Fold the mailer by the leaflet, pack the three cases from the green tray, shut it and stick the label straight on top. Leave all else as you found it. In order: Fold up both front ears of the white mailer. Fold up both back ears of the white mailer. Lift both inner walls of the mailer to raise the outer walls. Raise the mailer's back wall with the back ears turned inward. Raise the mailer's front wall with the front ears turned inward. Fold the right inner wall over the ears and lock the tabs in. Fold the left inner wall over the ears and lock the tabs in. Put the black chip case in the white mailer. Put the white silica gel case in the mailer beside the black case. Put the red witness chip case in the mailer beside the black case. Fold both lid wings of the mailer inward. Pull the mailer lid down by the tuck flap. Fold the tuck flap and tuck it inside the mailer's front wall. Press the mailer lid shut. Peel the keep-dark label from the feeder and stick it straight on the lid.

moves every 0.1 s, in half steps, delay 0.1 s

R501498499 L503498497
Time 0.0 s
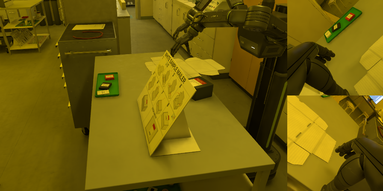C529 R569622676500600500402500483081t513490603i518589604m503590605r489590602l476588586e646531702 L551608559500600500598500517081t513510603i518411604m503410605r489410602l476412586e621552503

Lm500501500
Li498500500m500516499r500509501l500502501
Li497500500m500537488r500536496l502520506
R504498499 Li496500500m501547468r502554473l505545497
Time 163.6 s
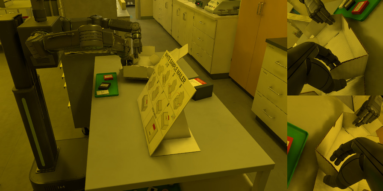C529 R472639578500600496520504598029t513518605i520561605m506560605r492534556l482533550e445565492 L487639637507599490501510599026t513480605i520442606m505441605r492466555l482467550e414589678

hold
hold
Lt500497500i500504500m500503500
Lt500495500i500506500m500505500
Lt500495500i500506500m500505500
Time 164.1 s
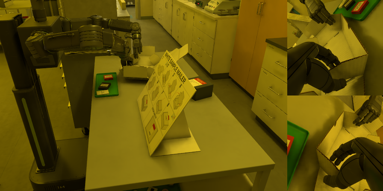C529 R472640578500600496520504598029t513518605i520561605m506560605r492534556l482533550e445566492 L487639637507599490501510599023t513479605i520444606m505442605r492466555l482467550e414589678

Lt500495500i500506500m500505500
Lt500496500i500506500m500505500
Lt499496500i500506500m500505500
Lt499495500i500507500m500505500
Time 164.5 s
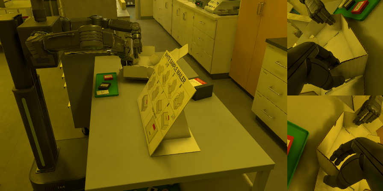C529 R472640578500600496520504598029t513518605i520561605m506560605r492534556l482533550e445566492 L487639637507599490501510599011t513473605i520451606m505449605r492466555l482467550e414589678

Lt500495500i499506500m500506500
Lt500495500i499505499m500506500
Lt500495500m500506500
Lt501491497i499506498m500504498
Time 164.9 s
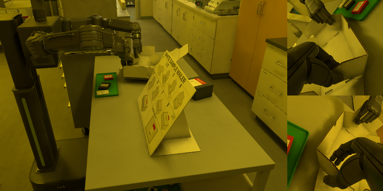C529 R472640578500600496520504598029t513518605i520561605m506560605r492534556l482533550e445566492 L487639637507599490501510599001t512469605i520457606m505455606r492466555l482467550e414589678

Lt503474487i497512494m499509493r500500498l501499498
Lt506461475i494519490m498516488
Lt507460471i492521488m498518487r500500497
Lt507461472m498519487l500500498
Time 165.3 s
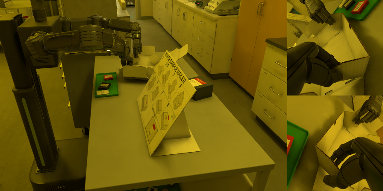C529 R472640578500600496520504598029t513518605i520561605m506560605r492534556l482533550e445566492 L487639637507599490501510599000t512466604i521458605m505456605r492466553l482467548e414589678

Lt508462473i492522488r500500498
Li492522487m498520487r500500498l500500498
Lr500500498l500500498
hold
Lr500500498l500499498
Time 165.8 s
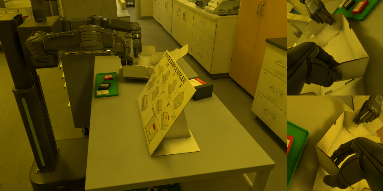C529 R472640578500600496520504598029t513518605i520561605m506560605r492534556l482533550e445566492 L487639637507599490501510599000t511466604i520459605m505456605r492466551l482467546e414589678

hold
L496504498
R499498501 L493508498r499499498l500499498
R504496510
R511492520 L494508500
R516492529
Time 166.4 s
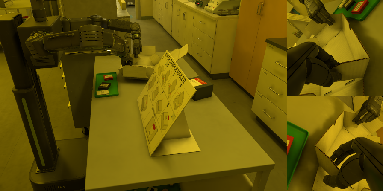C529 R472640578500600496520504598029t513518605i520561605m506560605r492534556l482533550e445566493 L486639637508599489501511599000t511466604i520459605m505456605r491465548l482465543e414589678

R516492532 Lt510462473r500499499
R513492534
R510494534
R506496524
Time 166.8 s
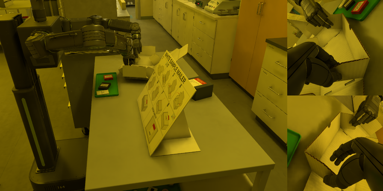C529 R475638583500600496520504598030t513518605i520561605m506560605r492534556l482533550e447567497 L486640637508599489501511599000t511466604i520459605m505456605r491465547l482465543e414589679

R501494510
R495482489
R491464476
R494436476e482470470
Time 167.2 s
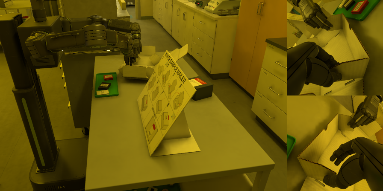C529 R476637586500600496520504598030t513518605i520561605m506560605r492534556l482533550e447567499 L486640637508599489501511599000t511466604i520459605m505456605r491464547l482465542e414589679

R505418482500500497500e485464484
R540432484495502491500
R574460482491502484500
R600486477488504478500
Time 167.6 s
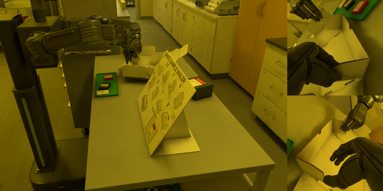C529 R477625582502600496521504598030t513518605i520561605m506560605r492534556l482533550e445561495 L486639637508599489501511599000t511466604i520459605m505456605r491464547l482465542e414589679

R608500475487504474500e510506529
R611504472485506473500e512508533
R604504473487504474500e513510534 Lt511462473i492522487r500499500
R573502481491504481500
